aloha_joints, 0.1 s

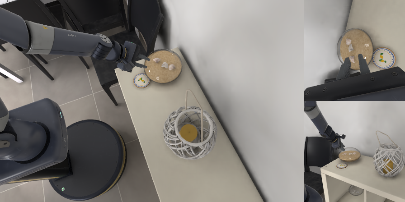R joints -22 43 95 -79 17 -28, 609 156 143, 67 -4 -74, -63 -55 -54, 24. Torso joints 505. Camera 511 -269 765, 9 36 -93, 93 -36 -5
[-0.387, 0.746, 1.652, -1.377, 0.295, -0.489, 0.22, 0.505]

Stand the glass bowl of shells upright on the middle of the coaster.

[-0.381, 0.787, 1.568, -1.256, 0.319, -0.459, 0.22, 0.505]
